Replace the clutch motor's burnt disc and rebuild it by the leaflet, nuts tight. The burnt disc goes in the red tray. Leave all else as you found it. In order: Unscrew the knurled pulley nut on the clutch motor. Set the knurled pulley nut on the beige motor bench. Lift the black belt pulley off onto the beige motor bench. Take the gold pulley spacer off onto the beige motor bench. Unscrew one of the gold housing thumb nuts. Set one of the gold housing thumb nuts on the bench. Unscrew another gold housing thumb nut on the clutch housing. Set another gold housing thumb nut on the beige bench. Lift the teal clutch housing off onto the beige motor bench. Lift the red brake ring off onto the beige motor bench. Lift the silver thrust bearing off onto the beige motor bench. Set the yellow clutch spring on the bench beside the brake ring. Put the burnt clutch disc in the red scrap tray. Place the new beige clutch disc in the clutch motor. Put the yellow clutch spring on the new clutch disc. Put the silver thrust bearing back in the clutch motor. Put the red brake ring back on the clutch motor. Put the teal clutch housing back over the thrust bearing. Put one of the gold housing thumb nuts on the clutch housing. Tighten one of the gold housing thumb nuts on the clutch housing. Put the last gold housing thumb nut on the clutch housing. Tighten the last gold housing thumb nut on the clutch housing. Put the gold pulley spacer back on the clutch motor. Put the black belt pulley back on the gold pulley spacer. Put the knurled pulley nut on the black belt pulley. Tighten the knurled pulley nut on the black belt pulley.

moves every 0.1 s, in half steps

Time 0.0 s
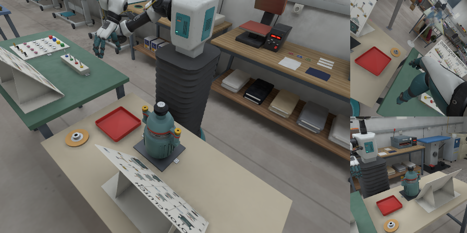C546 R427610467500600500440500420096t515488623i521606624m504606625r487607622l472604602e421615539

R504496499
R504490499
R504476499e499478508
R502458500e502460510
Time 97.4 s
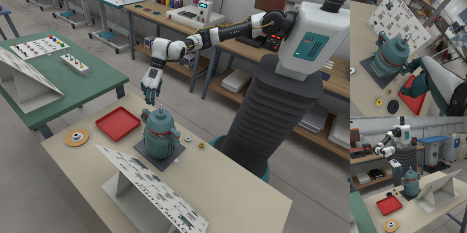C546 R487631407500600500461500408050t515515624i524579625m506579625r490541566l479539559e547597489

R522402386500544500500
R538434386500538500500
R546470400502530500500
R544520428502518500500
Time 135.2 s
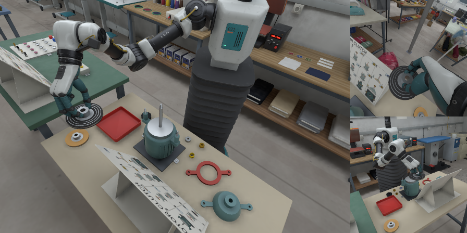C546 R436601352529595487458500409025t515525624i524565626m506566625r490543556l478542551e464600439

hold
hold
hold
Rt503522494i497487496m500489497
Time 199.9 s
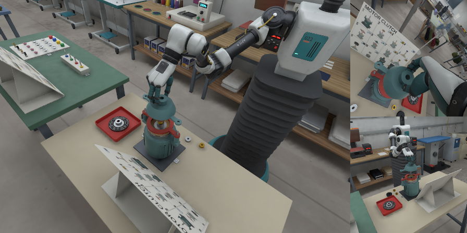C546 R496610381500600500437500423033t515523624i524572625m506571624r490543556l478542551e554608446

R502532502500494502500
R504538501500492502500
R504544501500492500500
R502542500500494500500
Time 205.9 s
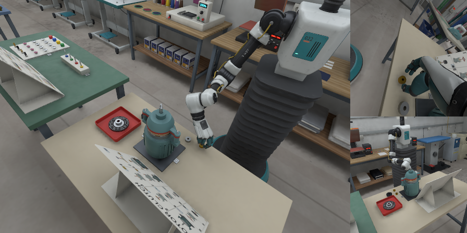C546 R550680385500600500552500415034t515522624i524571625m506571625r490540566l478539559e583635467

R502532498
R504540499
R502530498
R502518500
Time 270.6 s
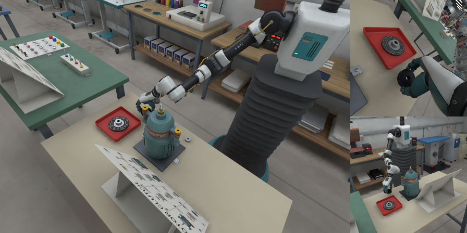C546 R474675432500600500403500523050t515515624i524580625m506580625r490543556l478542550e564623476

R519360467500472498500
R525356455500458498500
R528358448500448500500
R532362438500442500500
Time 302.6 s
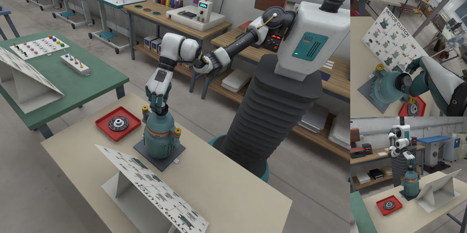C546 R496616378500600500464500407041t515519625i524575625m506575625r490540566l479539559e554608449

R504494501498434500500
R504494501498466500500
hold
hold
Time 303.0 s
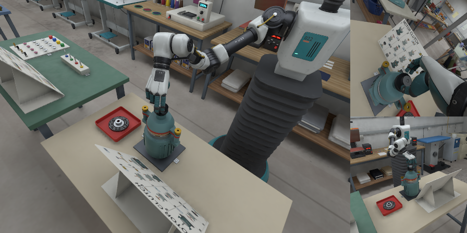C546 R497616378500600499486499401042t515518625i524575625m506575625r490540566l479539559e550604450

hold
R501496508t499502500
R500496514500502500500t499501500i500494500m500494500
R500496514t500501500i500488500m500488500
Ri500488500m500488500
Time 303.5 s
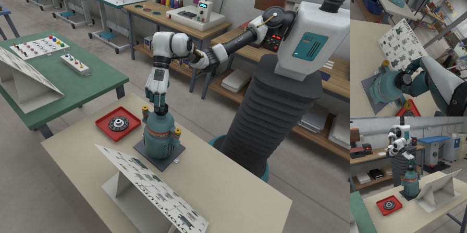C546 R496616380500600499485500401036t515519625i524569626m506569625r490540566l479539559e550604452

Rt501506499i500499499m500499499
R504496501502500500500t501518497i499496498m500497498r500500498l500500499
Rt502528492i498491496m500492495r500500497l501500497
Rt503532488i498486495m499487494
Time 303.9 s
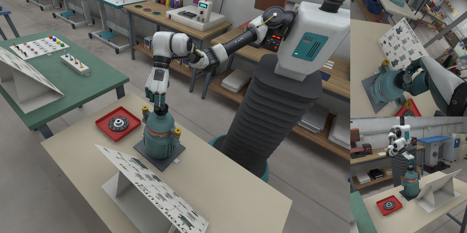C546 R496616380500600500485500401024t515527624i524566625m506566624r490540564l479539558e550604452

Rt503529489r500500497
Rt504529489i498483495m499485494r500500497l500500498
Rt504529489l500500498
Rr500500497l500501498
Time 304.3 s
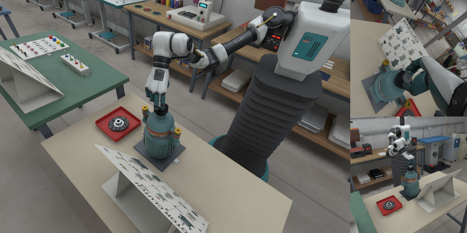C546 R496616380500600500485500401022t515528623i524565625m505565624r490540561l479540555e550604452

Rm500487495l501501498
Rt504530488r500501497l500501498
hold
hold
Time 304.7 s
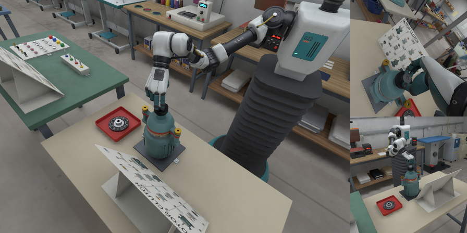C546 R496616380500600500485500401022t515528624i524565625m505564624r490541558l479541553e550604452

R504496501500522500500r499501499l500501498
R504496501500544500500
R504496501500560500500
R502496500500562500500t507530488m500486494r500501499
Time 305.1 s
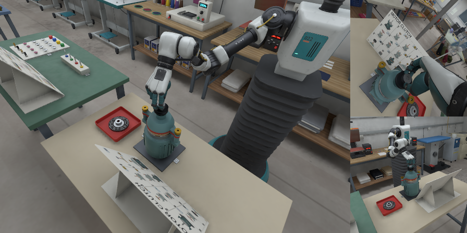C546 R496616380500600500460500409022t509528623i525563625m505565625r490541557l478542551e552607452

R502496502500562500500
R500496502500562500500t513530488i496486495r500502499
R500496502500550502500
R497496506502536502500i497489496m499483493
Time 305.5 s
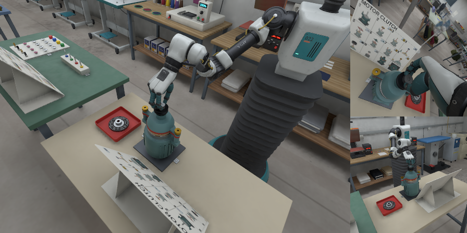C546 R497616379500600499431499427021t510528623i524560624m506567625r490543556l478542551e557612448

R497496508502526500500
R495496507502524500500t513530488m499482492
R502496502500494500500
Rt515531488m499481492
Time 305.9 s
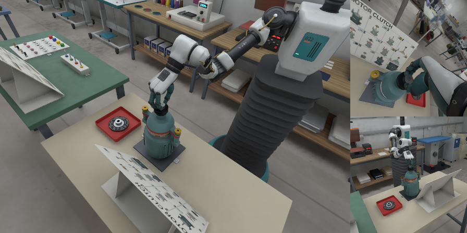C546 R497616379500600499428499430020t509528623i524560624m506567625r490543556l478542551e559613445

hold
Rt515531488
hold
Rt509519495i498494498m499488496
Rt501503499i500499499m500498499
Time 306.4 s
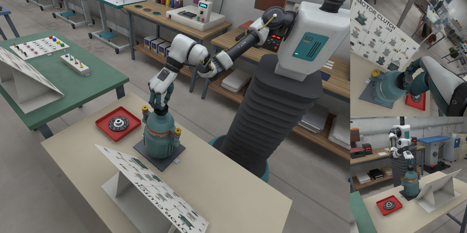C546 R497616379500600499430499429021t512528623i524560624m506567625r490543556l478542551e558613447

R499494504t499498500i500502500m500502500
Rt499497500i500504500m500504500
R501492504t501494500i500508501m500506500r500499501l500499501
R502484502t503494500i499510500m500506500r500500503
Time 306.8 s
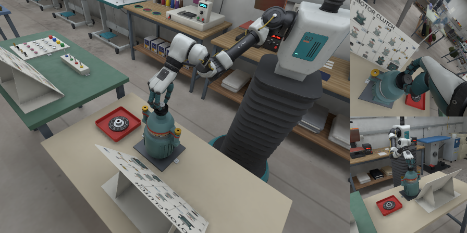C546 R497616380500600499429500429032t511523624i524567625m506573625r490543556l478541551e558612447

R502470500t503497501i499509501m500501500r500499505l500499504
R502446502i500504500r500497505l500499503
R491426509t502491501i500510501m500508500r500498506l501499506
R466408525500498502500t501479500i500520500m500521500
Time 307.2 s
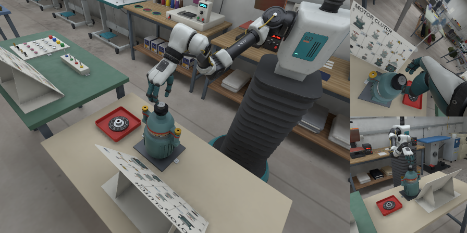C546 R495606381500600499429499429047t514516625i524578626m506578626r490540563l478540556e555609444

R441408541502494502500t501478500i500522500m500522500l501499504
R421414552502490500500r500500502l500500502
R422430549502490500500
R438448535l500500501
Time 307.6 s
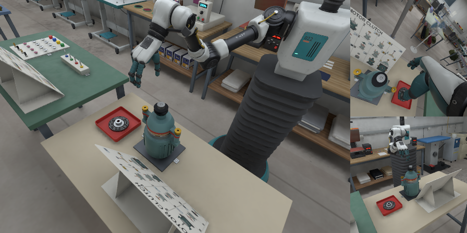C546 R481592389500600500433500425085t515497625i524597625m507596625r490540566l478539559e547594445

R461466518502496502500
R483480507
hold
hold
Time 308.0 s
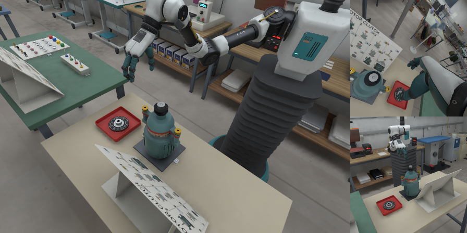C546 R477589391500600501434500424085t515497625i524597625m507596625r490540566l478539560e545589443

hold
hold
hold
hold
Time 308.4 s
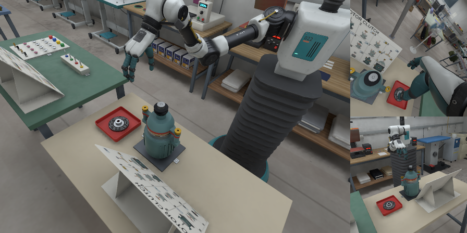C546 R477589391500600501434500425085t515497625i524597625m507596625r490540566l478539560e545589443

hold
hold
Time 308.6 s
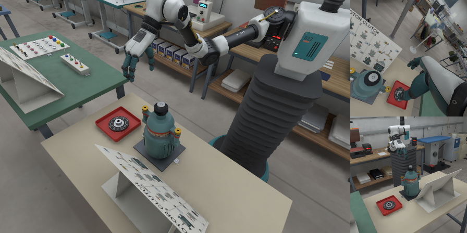C546 R477589391499600501434500425085t515497625i524597625m507596625r490540566l478539560e545589443

hold
hold
hold
hold
R504496501
done
